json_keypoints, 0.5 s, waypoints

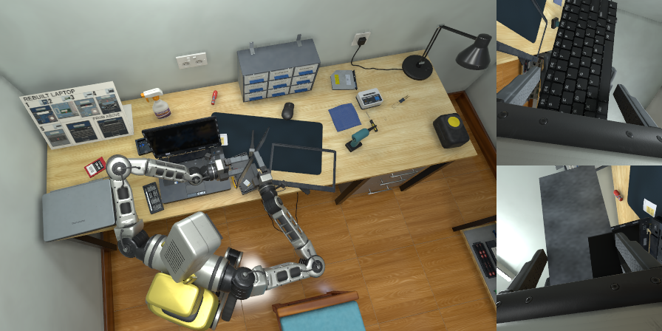R 527 -108 253, 77 64 -5, -12 7 -99, 102. L 492 -69 260, 59 -80 -13, 11 -8 99, 110. Base. Camera 42 -241 1511, 34 11 -93, 33 -94 1
{"right": {"points": [435.4, -184.8, 259.2, 534.7, -112.0, 313.7, 520.1, -104.0, 192.7]}, "left": {"points": [421.2, 26.8, 275.9, 499.2, -74.3, 324.1, 484.5, -63.4, 195.3]}, "base": [0.0, 0.0, 0.000]}

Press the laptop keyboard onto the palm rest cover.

{"right": {"points": [435.3, -184.9, 259.4, 534.0, -111.7, 309.0, 520.6, -104.3, 197.9]}, "left": {"points": [420.0, 20.6, 275.3, 495.5, -78.9, 304.0, 486.0, -71.1, 214.8]}, "base": [0.1, 0.0, 0.000]}
